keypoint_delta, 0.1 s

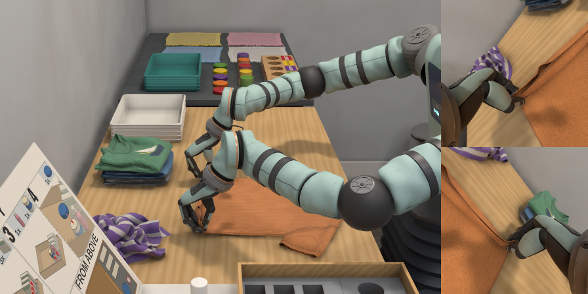R -47 645 1310, 8 100 0, -100 8 -5, 0, tips 11 31 103, 18 37 104, 4 38 105. L -47 645 1074, 8 100 0, 100 -8 -5, 0, tips 14 -27 103, 18 -38 104, 4 -34 103. Base. Camera 662, 0 40 92, 100 0 0

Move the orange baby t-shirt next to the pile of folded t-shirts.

R508499500475504498475500498t503501501i500512503m500512501 L508499501475504500475500500t499496500i500491500m500488501 B500500500
